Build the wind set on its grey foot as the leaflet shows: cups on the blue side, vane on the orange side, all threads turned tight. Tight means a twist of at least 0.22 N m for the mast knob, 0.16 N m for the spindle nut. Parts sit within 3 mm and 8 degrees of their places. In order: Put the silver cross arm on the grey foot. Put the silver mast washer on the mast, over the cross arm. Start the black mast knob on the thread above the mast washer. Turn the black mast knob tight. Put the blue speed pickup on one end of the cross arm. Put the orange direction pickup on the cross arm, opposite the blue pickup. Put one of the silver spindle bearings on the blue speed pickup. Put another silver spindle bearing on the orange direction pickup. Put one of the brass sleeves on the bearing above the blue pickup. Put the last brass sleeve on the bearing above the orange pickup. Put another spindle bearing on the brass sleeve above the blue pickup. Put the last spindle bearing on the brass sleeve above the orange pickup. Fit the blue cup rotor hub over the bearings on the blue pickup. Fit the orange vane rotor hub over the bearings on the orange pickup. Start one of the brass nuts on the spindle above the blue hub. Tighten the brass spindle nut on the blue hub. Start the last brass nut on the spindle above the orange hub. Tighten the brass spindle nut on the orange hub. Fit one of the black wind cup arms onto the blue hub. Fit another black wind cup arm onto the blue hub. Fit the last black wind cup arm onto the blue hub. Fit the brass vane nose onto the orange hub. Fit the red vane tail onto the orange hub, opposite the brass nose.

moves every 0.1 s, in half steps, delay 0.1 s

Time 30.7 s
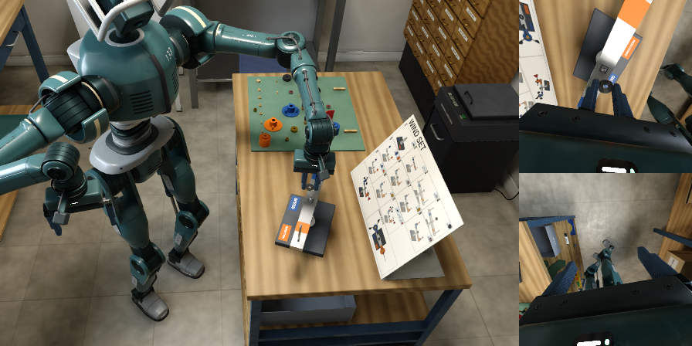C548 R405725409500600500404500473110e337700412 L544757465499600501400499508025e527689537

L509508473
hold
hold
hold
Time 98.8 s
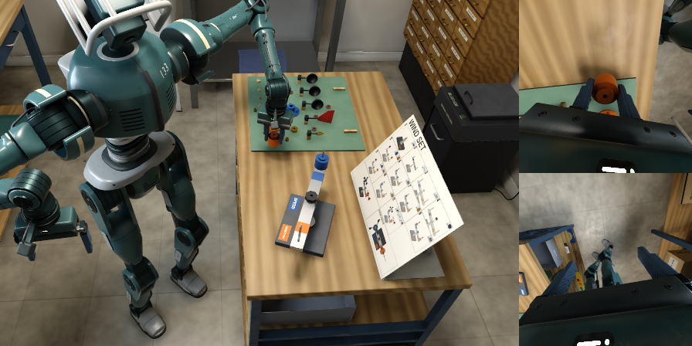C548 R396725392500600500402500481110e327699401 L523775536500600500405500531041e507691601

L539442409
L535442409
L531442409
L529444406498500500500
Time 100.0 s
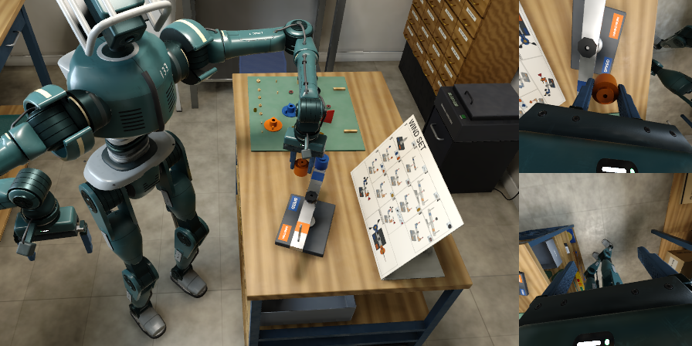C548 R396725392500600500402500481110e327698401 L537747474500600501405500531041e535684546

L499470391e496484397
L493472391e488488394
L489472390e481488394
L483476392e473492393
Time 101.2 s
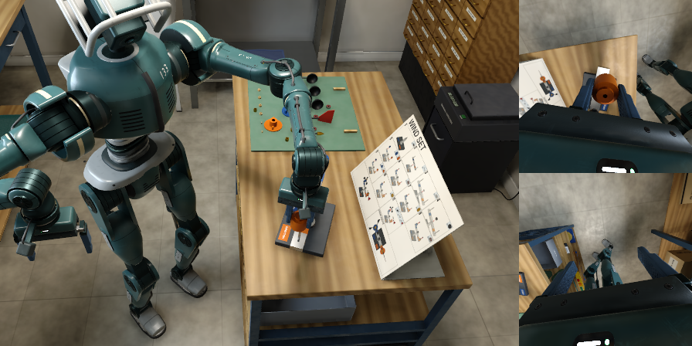C548 R396725392500600500402500481110e327699400 L531738423500600500405500531041e522682498

L505506511
L512514519
L516520526
L514520523
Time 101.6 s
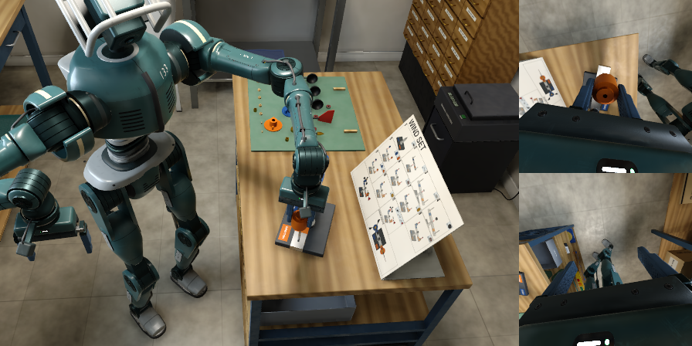C548 R396725392500600500402500481110e327699400 L533740426500600500405500531041e525683502

L507516515
L501512506
L500510500
L500510500
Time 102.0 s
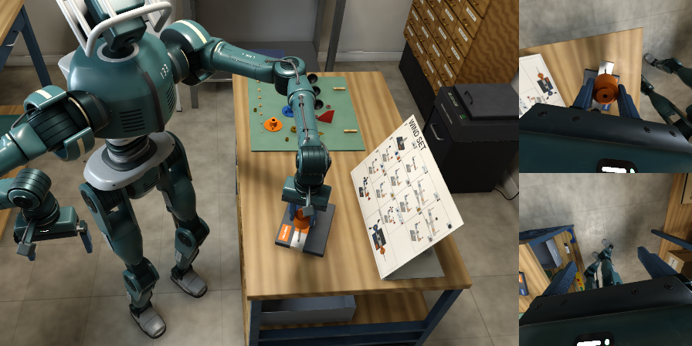C548 R396725392500600500402500481110e327699400 L534743429500600500405500531041e526684503

L500510500
L500510500
hold
hold
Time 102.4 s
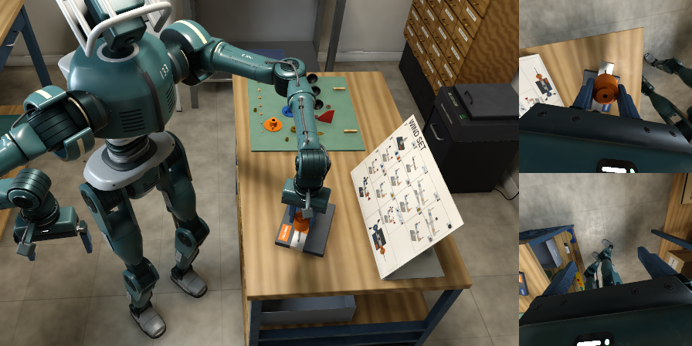C548 R396725392500600500402500481110e327699400 L534745429500600500405500531041e526685503

hold
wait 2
L500516500
L500532500
L500548500
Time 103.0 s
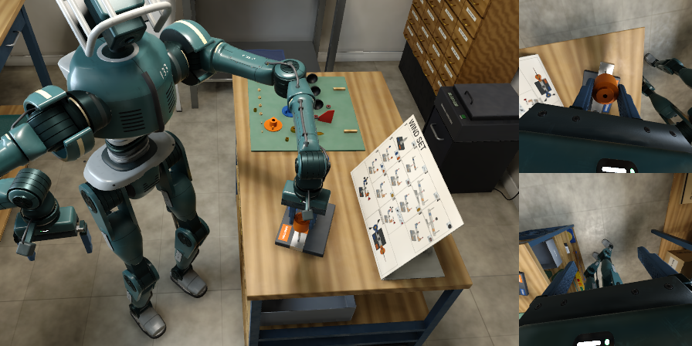C548 R396725392500600500402500481110e327699400 L534747428500600499405500531041e526686503

L502568500e498528496
L502578500e497528492
L500554502e498524498
L502538502e498522496
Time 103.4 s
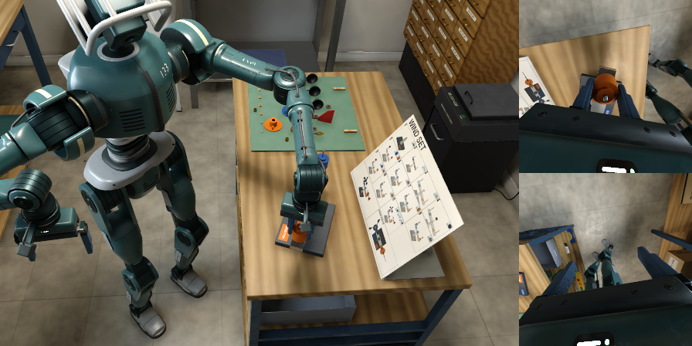C548 R396725392500600500402500481110e327699401 L534760428500600500405500531041e525691502

L502526500
L502512500
L502506502500500500512
hold
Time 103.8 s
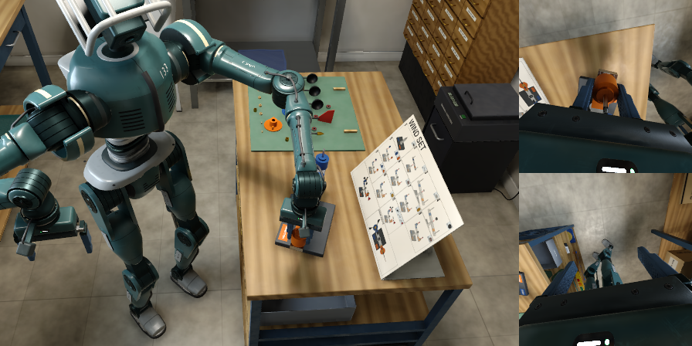C548 R396725392500600500402500481110e327699401 L534763429500600500405500531043e525694502

hold
L498498500
hold
hold
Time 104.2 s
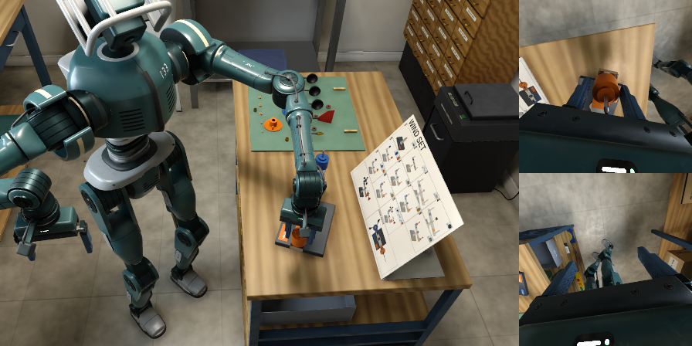C548 R396725392500600500402500481110e327699401 L534763429500600500405500531053e525694502

hold
L500480500
L500456500
L502430504
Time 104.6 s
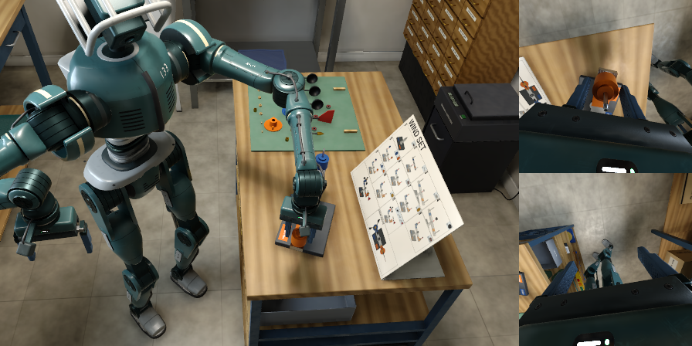C548 R396725392500600500402500481110e327699401 L534759429500600500405500531053e526692503

L502418516
L509426547e523454549
L514448578500498500500
L518472600
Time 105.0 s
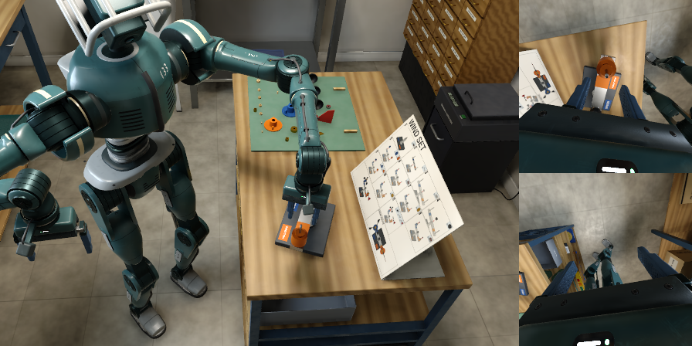C548 R396725391500600500402500481110e327699401 L536745438500600500405500530053e530683513

L521488611500498500480
L521498613
L521500613502498500500e513496610
L521498615e505496609
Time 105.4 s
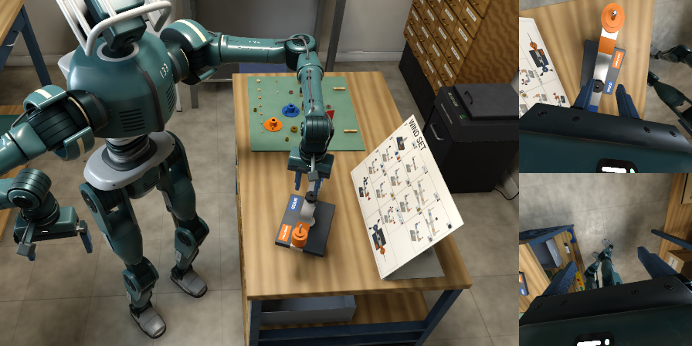C548 R396725392500600500402500481110e327699401 L540743461501600500404501529033e535682536

L521498615502498502500e497498610
L521500615500498502500
L521500615500498500500
L521498613502498500500
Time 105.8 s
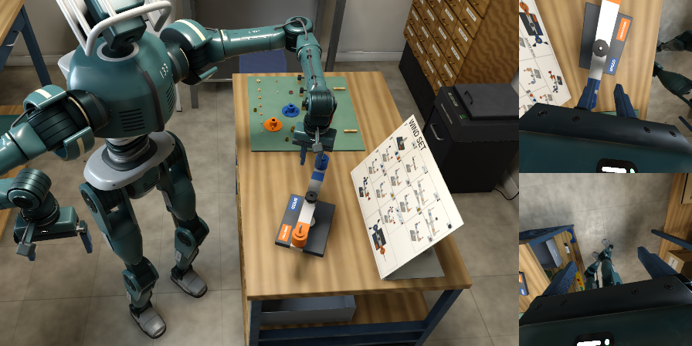C548 R396725392500600500402500481110e327699401 L544742484500600499404500528033e533683559

L521500613502498500500
L521508613502498500500
L521518613502498500500
L521532607502498500500
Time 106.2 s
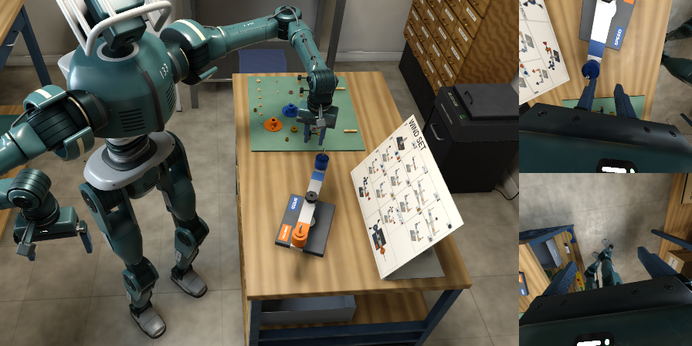C548 R396725392500600500402500481110e327699401 L548744508500600500404500527033e525686580

L520544602
L518554600500498500500
L518560598
L518560596502498498500
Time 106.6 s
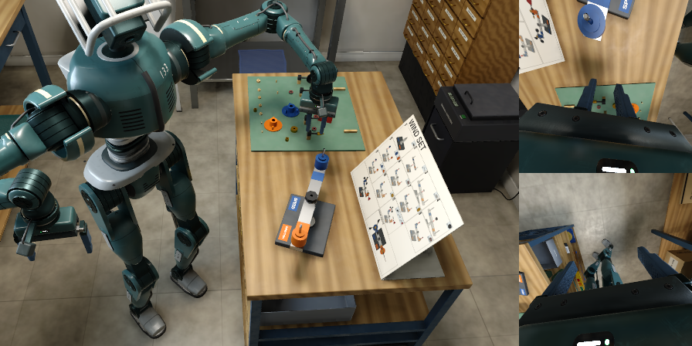C548 R396725392500600500402500481110e327699401 L552754529499600499403500525033e515690594

L519560594502498498500
L519560594
L519562594500498500500
L516562596e468506523
